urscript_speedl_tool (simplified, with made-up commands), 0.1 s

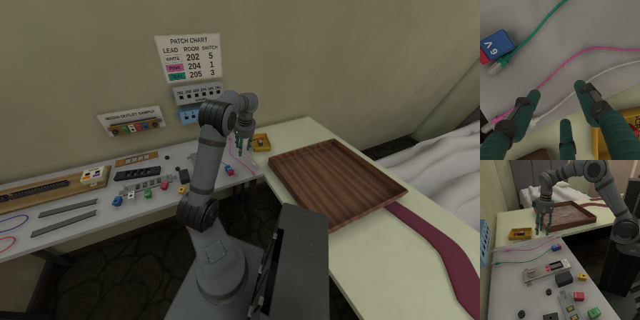R 11 567 681, -6 98 20, -71 -18 69, 54. Base. Head -69 44. Camera 1559, 0 69 72, 100 0 0

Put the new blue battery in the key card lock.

speedl(in_tool([0.218, -0.025, -0.034, 0.32, 0.19, -0.62]), a=5)
rq_move(147)
set_base([0.000, 0.000, 0.00])
set_head([0.00, 0.00])
